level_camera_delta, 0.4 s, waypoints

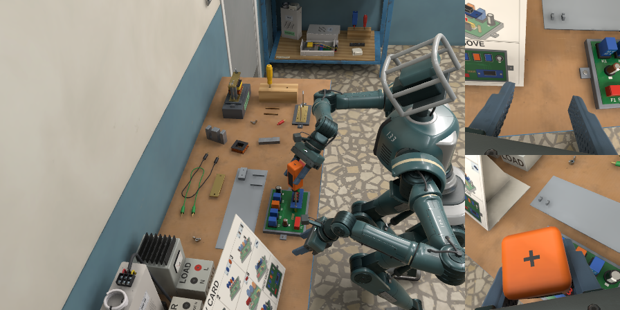R 87 1145 1122, -61 70 -38, -54 -1 84, 42. L 90 1224 895, -57 77 28, 44 0 90, 60. Base. Camera 1357, -7 67 74, 99 11 0

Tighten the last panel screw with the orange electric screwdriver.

R501496501500494500491 L500500500 B500500500
